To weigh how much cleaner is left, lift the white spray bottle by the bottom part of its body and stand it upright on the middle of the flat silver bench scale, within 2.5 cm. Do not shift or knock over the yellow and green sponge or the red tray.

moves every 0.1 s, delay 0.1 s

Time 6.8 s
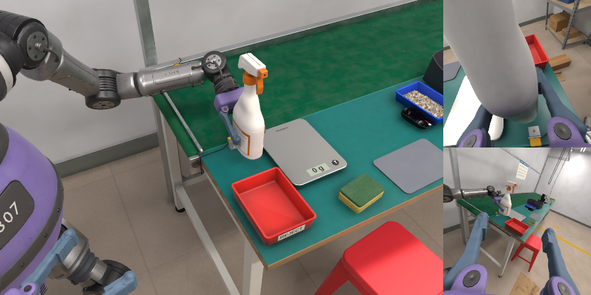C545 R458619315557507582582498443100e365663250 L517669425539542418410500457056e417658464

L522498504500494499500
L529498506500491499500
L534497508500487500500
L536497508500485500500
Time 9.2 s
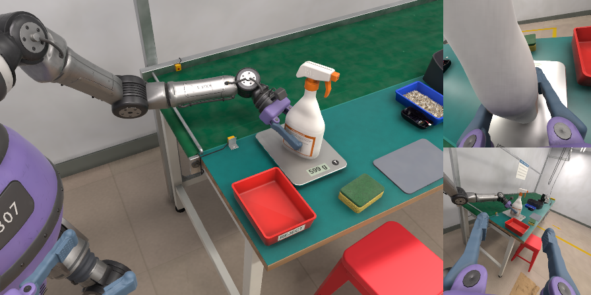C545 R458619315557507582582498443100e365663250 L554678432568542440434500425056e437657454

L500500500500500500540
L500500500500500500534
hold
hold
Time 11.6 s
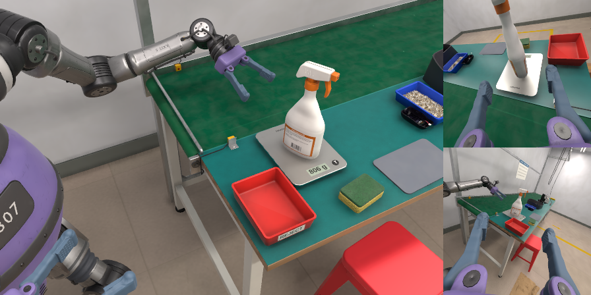C545 R458619315557507582582498443100e365663250 L524655457568542440434500425100e411653472

hold
hold
hold
hold
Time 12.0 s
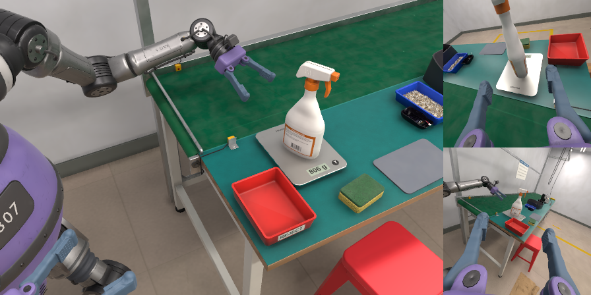C545 R458619315557507582582498443100e365663250 L524655457568542440434500425100e411653472

hold
hold
hold
hold
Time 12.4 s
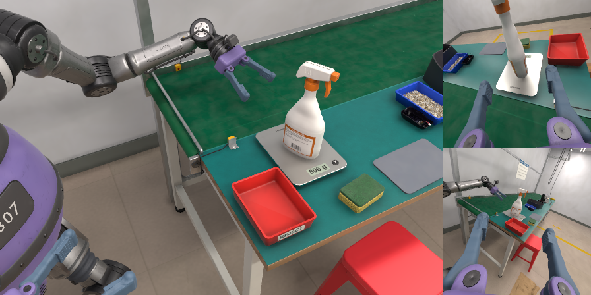C545 R458619315557507582582498443100e365663250 L524655457568542440434500425100e411653472

done
